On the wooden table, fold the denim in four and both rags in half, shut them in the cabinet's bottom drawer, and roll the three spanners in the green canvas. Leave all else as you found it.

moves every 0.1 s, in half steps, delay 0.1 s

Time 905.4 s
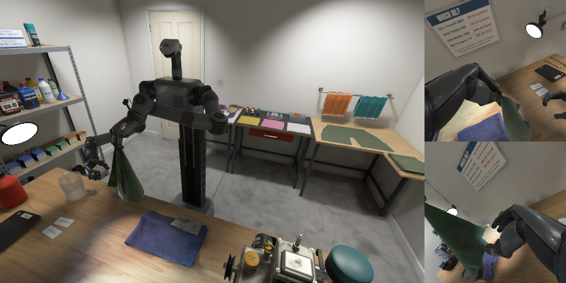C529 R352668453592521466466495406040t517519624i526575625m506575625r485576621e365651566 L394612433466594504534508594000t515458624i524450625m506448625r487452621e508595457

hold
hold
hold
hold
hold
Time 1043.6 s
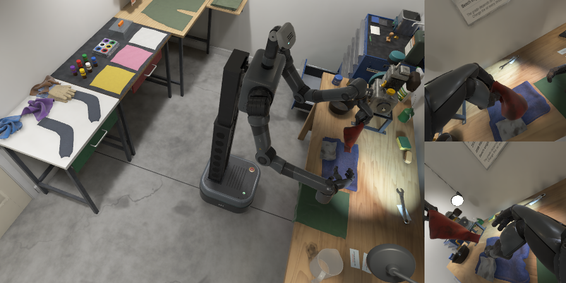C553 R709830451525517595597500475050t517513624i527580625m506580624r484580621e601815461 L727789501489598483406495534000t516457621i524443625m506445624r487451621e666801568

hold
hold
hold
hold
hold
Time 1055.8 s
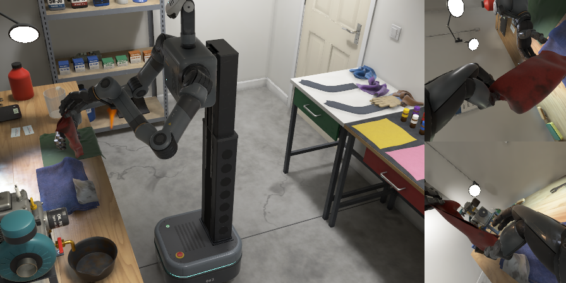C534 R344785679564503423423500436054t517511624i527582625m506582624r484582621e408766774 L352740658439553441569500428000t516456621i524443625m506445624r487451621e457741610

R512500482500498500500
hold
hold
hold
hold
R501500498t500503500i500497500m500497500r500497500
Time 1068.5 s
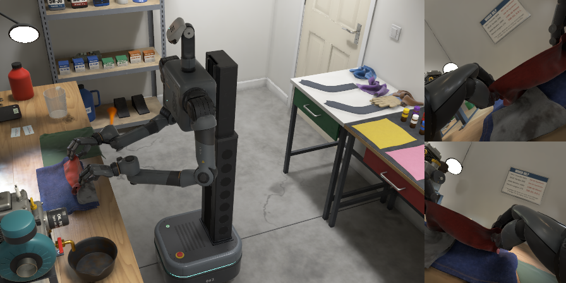C534 R342817687453562437439426472000t516545621i524558625m506557623r487552621e448806776 L362818646430567475561574528000t515455621i524443625m506445624r487451621e497803646

R519526508497498505500 L522530507500500507500
R511518505 L514518504
R503506502 L505506503
hold
R500500500500500500500 L500500500
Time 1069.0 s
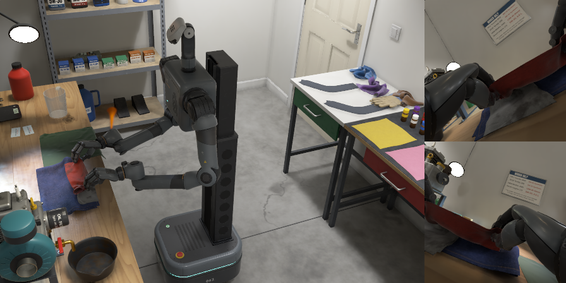C534 R345822689452560435442424472000t516545621i524558625m506557623r487552621e454806774 L366823647428564475558577528000t515455621i524443625m506445624r487451621e501802644

hold
hold
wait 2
R497502501508500496500 L500502500502498494500
R498504499513500492500 L498504499506496487500
R498504499515500488500 L498504499508496484500
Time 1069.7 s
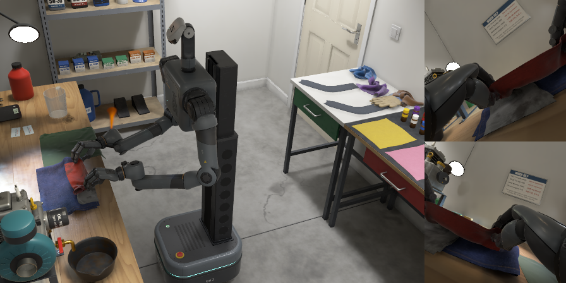C534 R345822688454563438440426470000t516545621i524558625m506557623r487552621e451806777 L366824647430567475560574530000t515455621i524443625m506445624r487451621e501803647

R496504499515500488500 L498502499507496483500
R497504498515500488500 L500504500507494483500
R498504496516498487500e439482548 L500504500508494484500
R498504499516498487500 L499506497508494484500r500501500
R497504501515500488500e441478538 L498504499507496483500
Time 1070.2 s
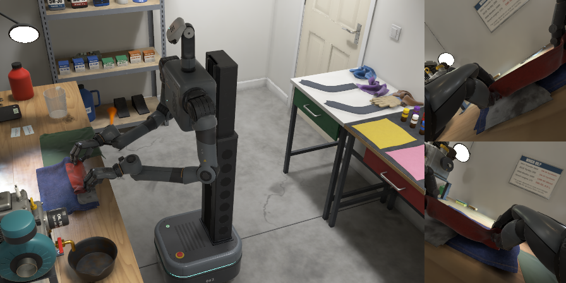C534 R345823688461575446433437461000t516545621i524558625m506557623r487552621e440804786 L366825647441578477569563537000t515455621i524443625m506445624r487451621e499804652

R498504499515500488500 L498504499507496483500
R498504496515500488500 L498504499508494484500
R498504496516500487500 L498504499508494484500
R498504499516500487500 L499504497507496483500
R498506499515498488500 L499504497507496483500i498524489e477500495
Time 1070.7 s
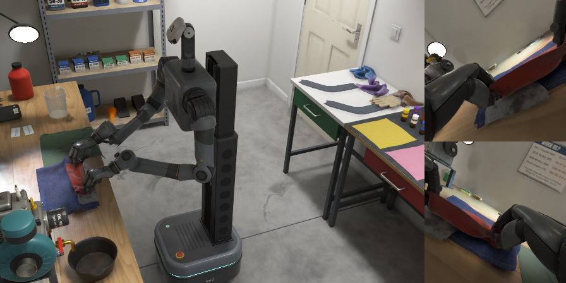C534 R344825688470586458426451453000t516545621i524558625m506557624r487552621e426798793 L366827647455587481576548544000t515455621i524443625m506445625r487451621e495805653

R498506499515498488500 L500504500508494484500
L500502500
R500500500504500498500
hold
R500498500
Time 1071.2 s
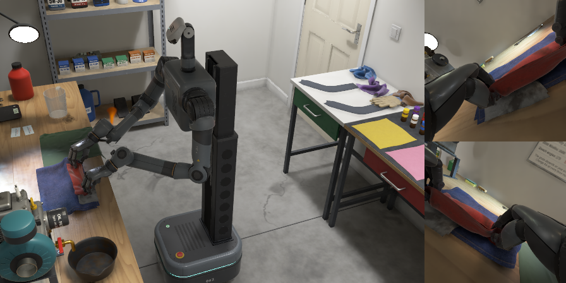C534 R344827688478592466423462448000t516545621i524558625m506557624r487552621e418794794 L366828647465592484579538548000t515456621i524443625m506445625r487452621e491805653

hold
hold
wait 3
R500502500 L500502500
R500504500 L500504500
R500506500 L500506500
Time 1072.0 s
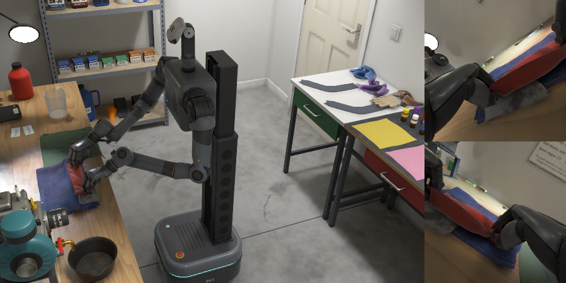C534 R344827688478592467423462448000t516545621i524558625m506557624r487552621e418794794 L366828647465592484579538548000t515456621i524443625m506445625r487452621e491805653

R500506500 L500508500
R500506500 L500508500
R500506500 L501506498
R500506500 L501506498
R500506500 L500506500
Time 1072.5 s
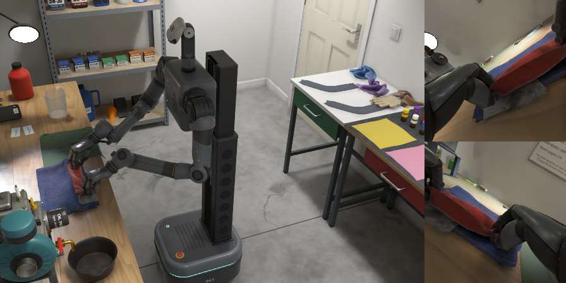C534 R344829688478592467423462448000t516545621i524558625m506557624r487552621e418795793 L366830647465592484579538548000t515456621i524443625m506445625r487452621e491805654

R500506500 L500506500
R500506500 L500506500
R499506502 L501506498
R499508502 L500506500
R500508500 L500506500
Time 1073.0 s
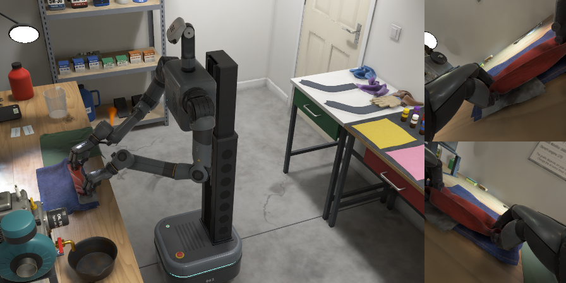C534 R344830688478592466423462448000t516545621i524558625m506557624r487552621e419795793 L366832647465592484579538548000t515456621i524443625m506445625r487452621e491805654

R500506500 L500508500
R500506500
L498506499
L498506499501500498500
hold
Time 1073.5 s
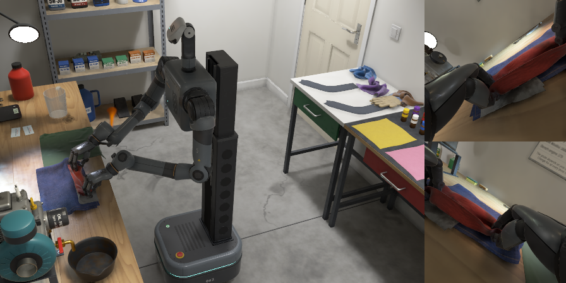C534 R344831688477591466423462448000t516545621i524558625m506557624r487552621e420796793 L366832647465592484579539548000t515456621i524443625m506445625r487452621e491805654

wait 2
R500506500
L499506497
L499508497
R497506501
hold
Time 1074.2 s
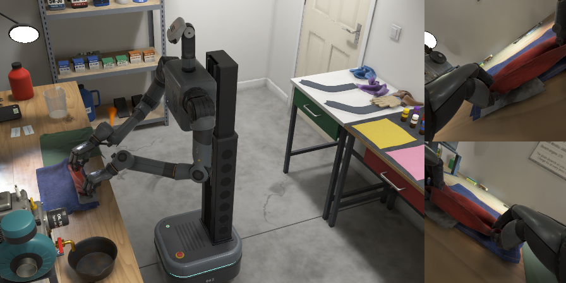C534 R345832688477591466423462448000t516545621i524558625m506557624r487552621e420796793 L366833647465592484579538548000t515456621i524443625m506445625r487452621e491805654

R498506499 L500508500
R498506499
R497508501
hold
R500508500
R503508502 L503510499
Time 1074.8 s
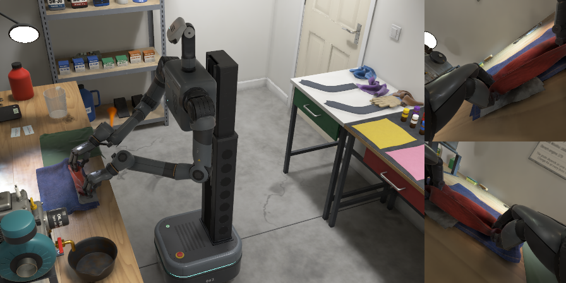C534 R344832688477591466424462448000t516545621i524558625m506557624r487552621e420796793 L367833647465592484579538548000t515456621i524443625m506445625r487452621e491805654

R508506503 L508510503
R509506504 L512508503
R509506504 L512508503
R509506504m500490496 L512508503
R511508505 L512508503
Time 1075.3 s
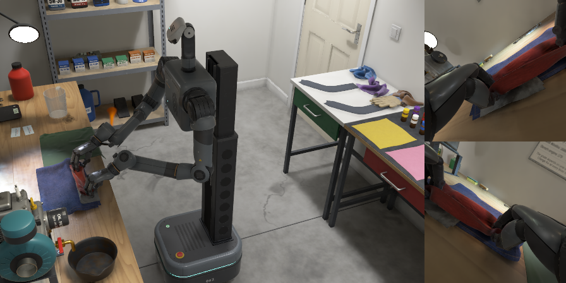C534 R346832689477591466424462448000t516545621i524558625m506557624r487552621e422796793 L368833648464592484579539548000t515456621i524443625m506445625r487452621e493805654

R511508505 L512508503
R511506505 L512508503
R511506505r500499500 L512510503
R511508505 L512508503
R510508507 L514508504m500512494
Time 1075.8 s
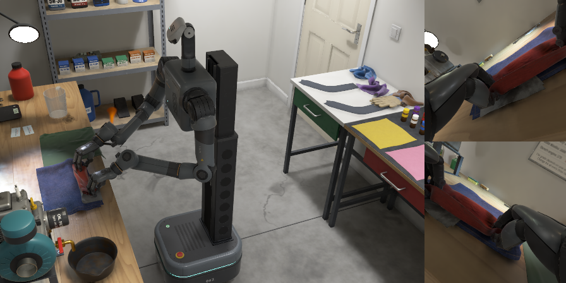C534 R349833690477591466424462448000t516545621i524558625m506557624r487552621e424797795 L371833649464592484579539548000t515456621i524443625m506445625r487452621e496805655

R510508507 L512510503
R511508505 L512508503
R509508504 L512508503
R507508504
hold
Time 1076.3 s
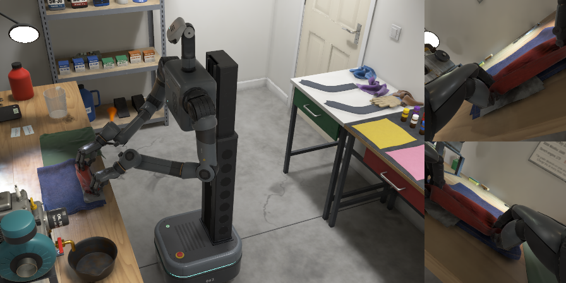C534 R352833691477591466424462448000t516545621i524558625m506557624r487553622e427797796 L374833650464592484579539548000t515456621i524443625m506445625r487452621e499805656

hold
hold
R502508501 L504508501
R508508503 L508508503
R513508506 L511508502
R514508507 L512508503
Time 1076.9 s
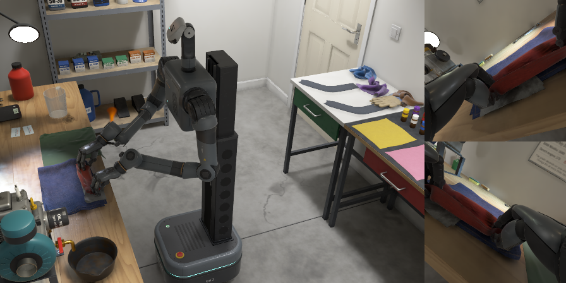C534 R353833691477591466424462448000t516545621i524558625m506557624r487553622e427797797 L375833650464592484579539548000t515456621i524443625m506445625r487452621e500805656

R514508507 L512510503
R514508507 L511508505
R513508506 L511508505
R513508506 L512508503
R516508505 L512510503
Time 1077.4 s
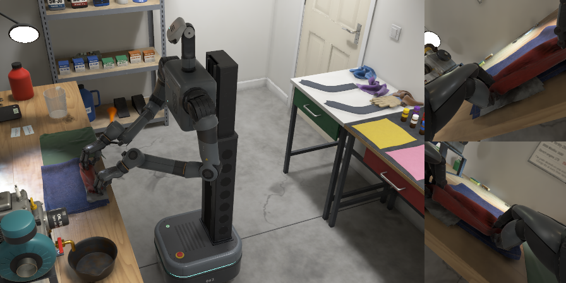C534 R357833693477591466424462448000t516545621i524558625m506557624r487553622e431797799 L378833652464592484579539548000t515456621i524443625m506445625r487452621e503805657

R516508505 L512508503
R514508504 L512508503
R513508506 L509508504
R514508507 L509508504
R516508505 L512508503
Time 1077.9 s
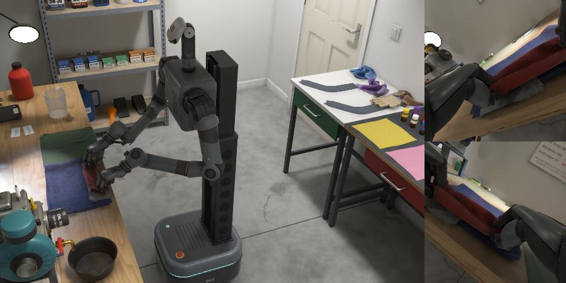C534 R360833694477591466424462448000t516545621i524558625m506557624r487552621e434798800 L380833653464592484579539548000t515456621i524443625m506445625r487452621e505804658

R516508505 L514508504
R516508505 L511508505
R516508505 L511508505
R514508504 L511508505
R513508506 L511508505
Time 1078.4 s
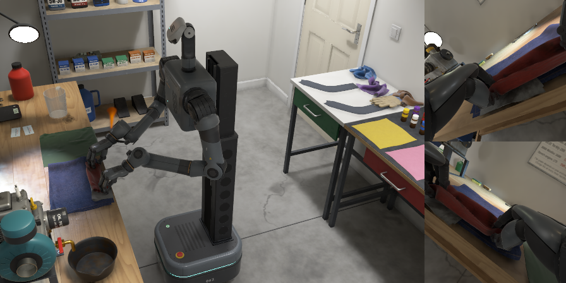C534 R364833696477591466424461448000t516545621i524558625m506557624r487552621e437798802 L383833654464592484579539548000t515456621i524443625m506445625r487452621e508804658

R514508507 L511508505
R516508505 L511508505
R516508505 L511508505
R512508503 L509508504
R506508502
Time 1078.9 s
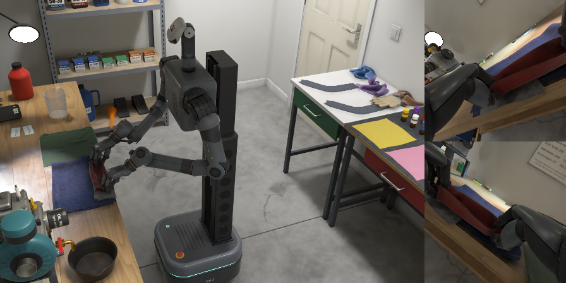C534 R368833697477591466424462448000t516545621i524558625m506557624r487552621e441797803 L386833655464592484579539548000t515456621i524443625m506445625r487451621e511803659

hold
hold
R502502501495504504500 L501502498497502505500
R503496502492508512500 L503496499493502510500
R503490502491508513500 L503490499491502513500
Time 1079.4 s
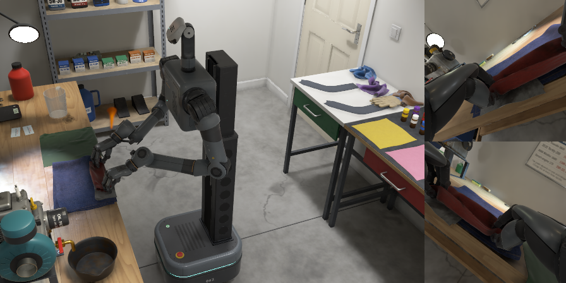C534 R368832697474590465424458450000t516545621i524558625m506557624r487552621e443798803 L386832655462591483578542547000t515456621i524443625m506445625r487451621e512803659

R502486501491508513500 L503486499490504515500
R499484502490508515500i498477490 L500486500490504515500
R501488503490508515500 L500488500493502514500
R502492501 L500492500496502509500
Rt505528485 L500496500
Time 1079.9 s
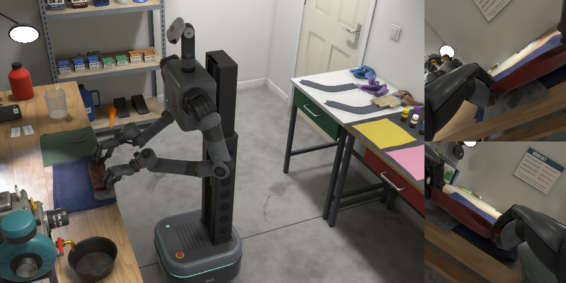C534 R369829698460583460427445459000t516544621i524558625m506556624r487551621e459801796 L386829655450584477573555542000t515456621i524443625m506445625r487452621e516802658

Rr500499500 L500498500
R499500502 L500498500
Rt504519491i499483493m500493497r500502500 L502498501501500498500t505480491i499517493m500508496r500497500
R503500502501500498500t502503499i500494497m500499499r499506500 L504500501501500496500t503497499i500506497m500501499r499492500
R505500503503500495500t501490502i500501499m500503500r499508500 L504502501501500496500t501509502i500498499m500496500r499489500
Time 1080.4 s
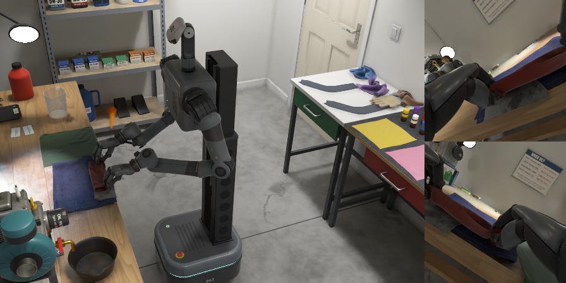C534 R369828698460583460427445459000t516544621i524558625m506557624r487552621e460801796 L387828655450584478573554541000t515456621i524443625m506445625r487450621e516801658

R505500503m500502500 L503502502502500497500t501509503i500499500m500498500r499493500
R503502502502500497500t500484502i501507500m500508501r499509500 L502502504503500495500t501515503i501493500m500492500r499491500
R504502501502500497500r499508500 L503500502503500495500t501512501i501492500m500492500r499493500
R504502501503500495500t500493500 L503500502502500497500t500507500m500494500
R503502502t500499500i500502500m500501500r500502500 L505502503502500497500t500499500i500500499m500501500r500499500
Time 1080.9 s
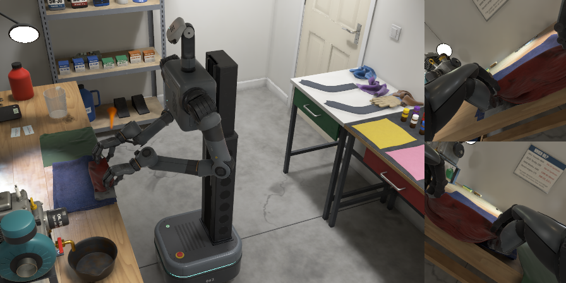C534 R370829698463585462425449458019t517529624i525564625m506564625r486564621e458800798 L388829655454586479575551542018t517471624i525436625m506436625r486437621e516801659

R503502502501500498500t500496500i501505500m500505500r500505500 L505504503t500503500i500497500m500497500r500496500
R505504503 Lt500505500i500495500m500494500r499494500
R505502503 L504502501
R503502502 L506504502t500501500i500499500m500499500r500499500
R503504502t500494500i501506500m500506500r499506500 L505504503t500504500i500495500m500496500r500496500
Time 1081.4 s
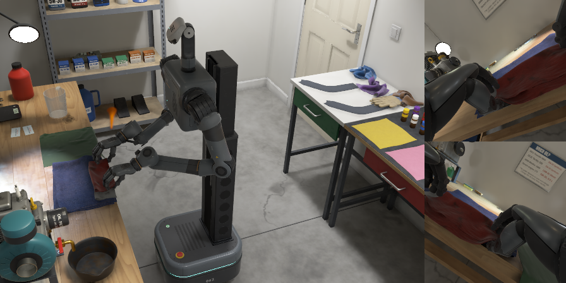C534 R371829699464586463424450458028t517524623i526569625m506570625r485569621e458800799 L389829656455587480576549543029t517476624i526431624m506430625r485430621e517801659

R505504503 L505504503t500506500i501494500m500495500r500495500
R505502503 Lm500494500
R506502502i500501500m500501499r500501500 L503502502t500501500i500499500m500499500r500499500
R504502501t500494500i500505500m500505499r500505500 L505502503t500504500i500496500m500496500r500496500
R503502502499500502500m500505500 L505502503499500502500t500506500i501495500m500494500r499494500
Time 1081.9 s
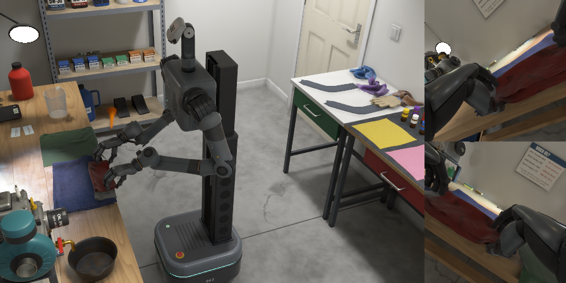C534 R372830700464586463424450458039t517519623i526575625m506575625r485575621e460800799 L390830657455587480576549543038t517480624i526426624m506426625r485426621e518801659

R503502502 L503502502
R503502502499500502500m500501500 L503502502499500502500t500501500i500499500m500499500r500499500
R503500502498500503500t500494500i501506500m500505500r499506500 L502500501498500503500t500505500i500496501m500496500r500496500
R503500502498500503500m500505500 L502500501498500503500t500506500i501494501m500495500r499494500
R501500503498500503500 L503498502498500503500i501494500
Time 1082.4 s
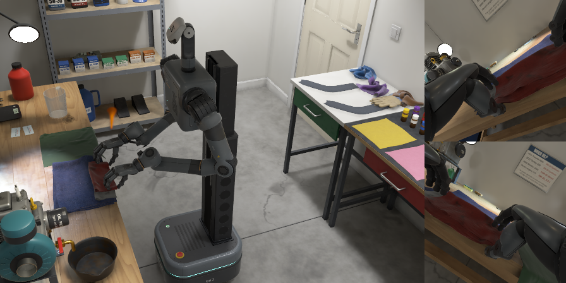C534 R373830700463585462425448458053t516512624i527582625m506582625r484582621e463800798 L391830657453586479575552542051t517487624i527420625m506419625r484420621e519800660

R501498503498500503500t500499500i500501500r500501500 L503498502498500503500t500501500i500499500m500499500r500499500
R502498501498500503500t500494500i500505500m500506500r500505500 L502500501497500505500t500505500i500496500m500495500r500496500
R502498501497500505500 L500500500498500506500t500506500i501494500m500494500r500495500
R502500501497500505500 L500498500499500504500
R502500501498500503500 L502500501498500503500
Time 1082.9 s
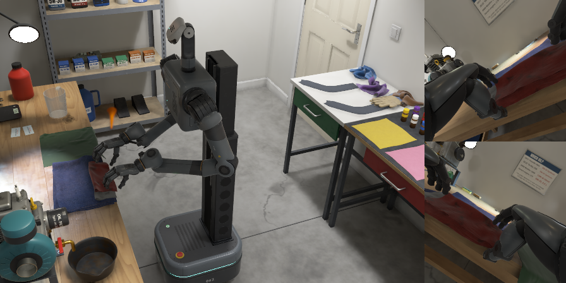C534 R373830701460582460427445459068t516504624i527589625m506589625r484589621e467799796 L391830658449583477572556541066t517495624i527412625m506412625r484412621e521800659

R500500500498500503500t500495500i501506500m500505500r499506500 L502500501498500503500t500506500i501494500m500494500r499494500
R499500502499500504500m500505500 L499500502498500503500
R499500502497500505500 L500500500498500503500
R500498500497500505500 L500500500497500505500
hold
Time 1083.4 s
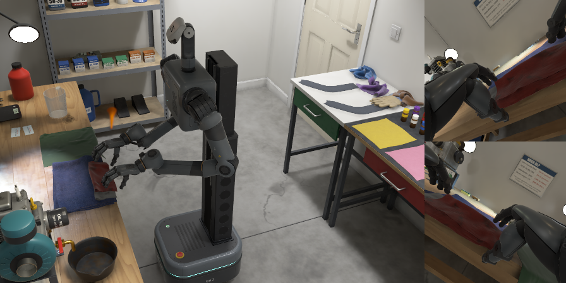C534 R373830701456580458430441461079t516499624i528595625m506594625r483595621e472799792 L391830658447581475570559540080t517501624i528405625m506405625r483405621e521800659

hold
hold
Re494500506
Re483500518
Re471498529
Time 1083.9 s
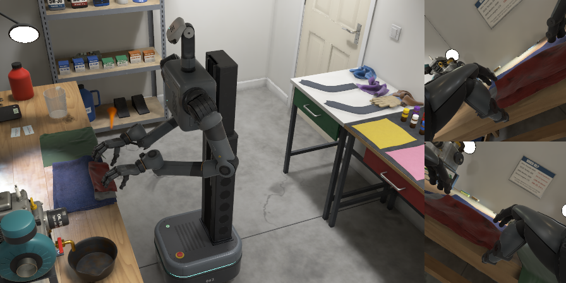C534 R373830701456579458430440461079t516499624i528595625m506595625r483595621e474799791 L391830658446580475570560540080t517502624i528405625m506405625r483405621e521800658

Re462496535
Rt501497500i500502500m500503500r500503500e462496532 Lt500504500i500496500m500496500r500495500
R498502496502506501500t501496500i500503500m500504500e483502508 L497502501500504500500t500505500i500495500m500495500
R497504493502510504500m500503500e509506479 L493502500502508501500
R499504490502512504500 L491504496502510501500
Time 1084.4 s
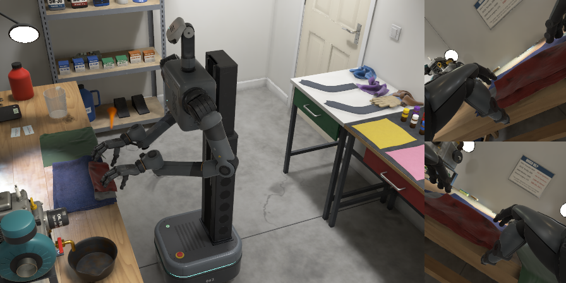C534 R373830700454579460429440462085t517496624i528597625m506598625r483597621e466799798 L391830658445580476571560538088t516506624i528401625m506401625r483401621e521800658

R497506491502512504500e512508472 L491506496502510501500
R496506492502512504500e503508478 L491506499502510501500
R496506492502512504500e503506478 L490504501502510501500
R497506491502512504500 L490504501502510501500
R498506489503510502500t500504500i500496500m500496500r500497500 L492506497500510500500t500497500i500503500m500503500r500503500
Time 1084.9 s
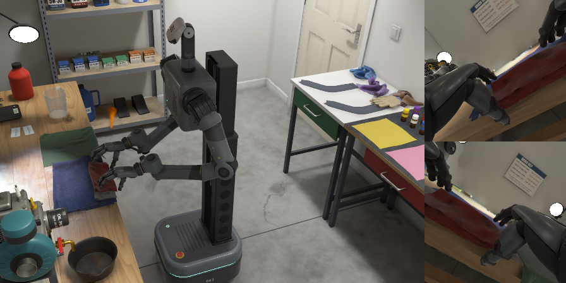C534 R372832698447578467428438469086t517495624i528598625m506598625r483598621e469801791 L388831658442580482573560532090t516506624i528400625m506400625r483401621e520799653

R498508492504506498500t500506501i500497501m500498500r500496500e496504488 L492506497502506497500t500495501i500502500m500501500
R498508496503502495500t500503500i500498500m500498500r500498500e491504496 L492508497503502492500t500499500m500502500
R496510499502500494500t500507501i500496501m500498500r500498500e487504501 L493508500504500491500t500495501i500502500m500502500
R496508499503500492500t500500499i500500499e486504500 L494508501504500491500t500501499i500501500
R497508498503500492500t500505500i500498500m500498500r500499500e489502498 L494508498504500491500t500494501i500503501
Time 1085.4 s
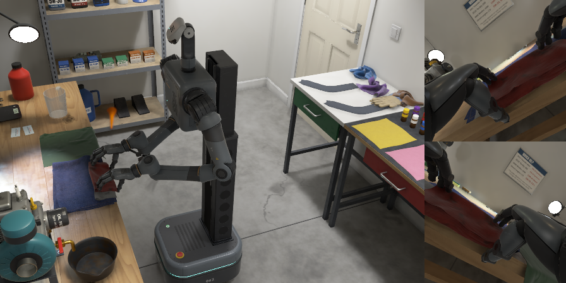C534 R371834697448581471425441470076t517501624i528593625m506595625r483594621e468802788 L386834657446583486578555531082t517502625i528403625m506403625r483403621e518800651

R499508494503500492500t500498499i500501499r500499500 L494508498503500492500t500503499i500500499m500501500r500502500
R499506497t500502500i500499500m500499500r500496500 L498506499t500498499i500503499m500503499r500504500
R500504500501500498500t500508501i500495501m500497500r501494500 L502504501501500498500t500500499m500503500
R502504501501500498500t499500500i500498500m500498500r500499500 L503504502t500499500i500499500m500501500
R502504501502500497500t500501500m500498500r500499500 L503502502t500489501i499508501m500505500r501507500
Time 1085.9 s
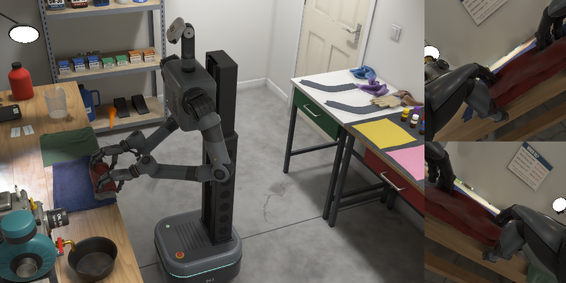C534 R371836697452583473422445469069t517506624i528591625m506592625r484590621e466803787 L385836657450586488580551532077t517500624i528407624m506406624r483407621e516800650

Rt500499500r500498500 L504502501499498502500t500499500i500503500m500502500r500502500
R500500500500500500500t500508500i500497500m500497500r500496500 L504502501t500498499i500504500m500504500r500502500
R502500501t500501500i500499500m500499500r500498500 L503502502498500503500t500499500i500501500m500502500r500502500
Rt500506500i500495500m500497500r500497500 L503500502t501484500i499508500m500506500r500505500
R502500501t500495500i500500499m500499500r500502500 L504500501499500504500t500499500i500501500m500501500r500501500
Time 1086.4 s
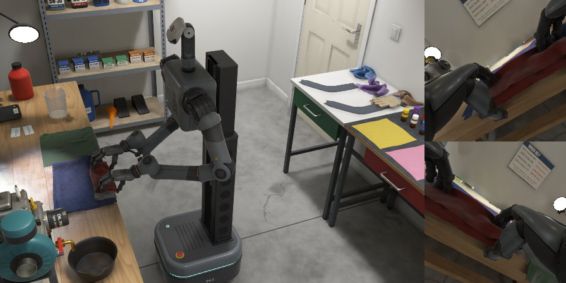C534 R371836697453584474422446469065t517508624i527589625m506590625r484587621e466803787 L386836658449585487579553531068t517496624i527411625m506410624r484411621e517800651

Ri500501500 Lr500498500
Ri500502500 L502502501i500496500
hold
Lt500502500
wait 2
R500502500
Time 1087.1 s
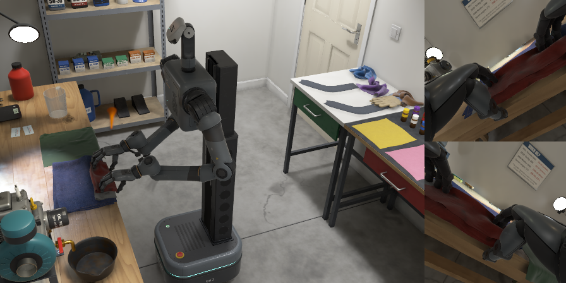C534 R371836697453584474422446469069t517504624i527589625m506589625r484589621e466803787 L387836658447584487578554531068t517496624i527411625m506411624r484411621e518800652

R500504500 L500502500
R500504500 L500504500
R500506500 L500506500
R500506500 L500508500
R500506500 L500508500
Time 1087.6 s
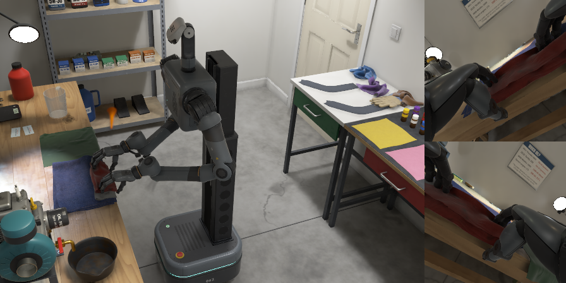C534 R371837697452584474422446469069t517504624i527589625m506590625r484589621e466803787 L387837658447584487578554532068t517496624i527411625m506411624r484411621e518800652

R500506500 L500506500
R500506500500500500500 L500506500
L500508500
R500504500
R500506500 L498506499
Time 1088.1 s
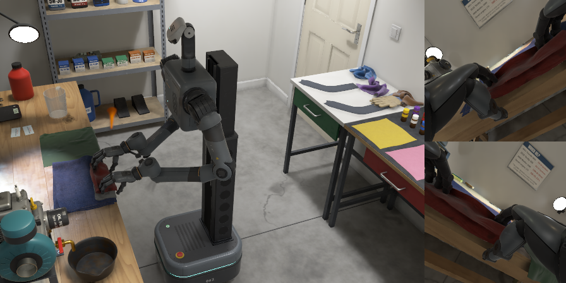C534 R371838697452584473422445469069t517504624i527589625m506590625r484590621e466803787 L387838658447584486578554531069t517496624i527411625m506410624r484411621e518800652

Rm500498500 L498506499
hold
R498506499 L500508500
Rm500497500 Lm500502501
R500506500i500499500
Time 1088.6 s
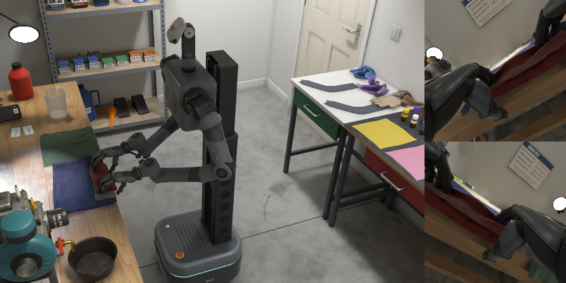C534 R371838697452583473422445469070t517504624i527590625m506591624r484590621e466803787 L387839658447583486578555531070t517496624i527410625m506409624r484411621e518800652

hold
Lm500503501
Rm500496500
Ri500497500r500498500 Lt500499500i500502500r500502500
Rt500505499i499494500m500494500r500495500 L498506499t500496500i500504500m500505500r500505500
R502504501500500500500t500508499m500495500 L501504498
R503502502t500503499i499494500m500495500r500495500 L503504499t500496500i500505500m500505500r500505500
R505502503t500503500m500495500r500495500 L504502501t500496500i500505500m500501500r500504500
R505500503500500500500m500495500 L506502502
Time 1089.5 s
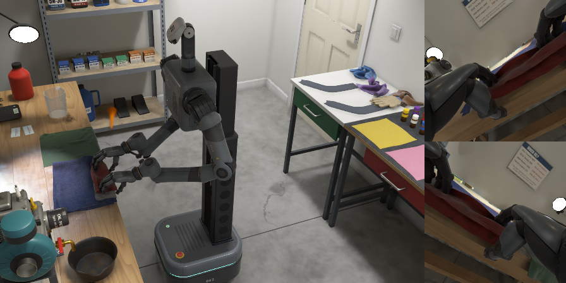C534 R372838697451583473423445469060t517510623i527584625m506588625r484585621e467802787 L387838658447583486578555531064t517492624i527413625m506410625r484416621e518800652

R505500503t500504500i500496500m500493500r500495500 L506502502500502500500t500497500i500505500r500504500
R505502503498500503500t500505500i499495500m500495500r500495500 L506502502498502503500t500497500r500505500
R506502502496500507500i500495500m500495500r500495500 L506502502497500505500t500497500i500505500m500501500
R508504503496500509500t500504500m500495500 L506504502497500508500t500497500i500505500r500504500
R508504503496500509500m500495500 L506504502496500509500t500497500
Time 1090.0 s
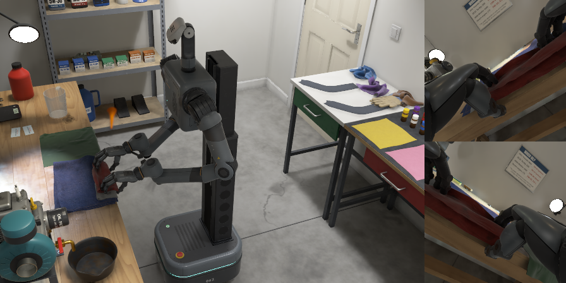C534 R373838698447580471426440471050t517515623i526579625m506583625r485579621e467802790 L389838659443581485575559530057t517487624i527417625m506411625r484420621e520799652

R506502502497500508500i500498500m500495500 L506504502496500509500t500497500i500505500
R506502502497500508500t500506500i500496500m500498500r500496500 L506504502497500508500t500497500i499507500m500499500r500504500
R505504503496500509500t501520496i499488498m500494498r500495500 L506502502497500508500t500497500i500505500r500505500
R503506502496500509500t503534490i498480496m500489497 L506502502496500509500t500497500i500505500r500505500
R503506502496498509500t503533489i498479495m500487497r500495500 L506504502496500509500t500497500i500505500r500504500
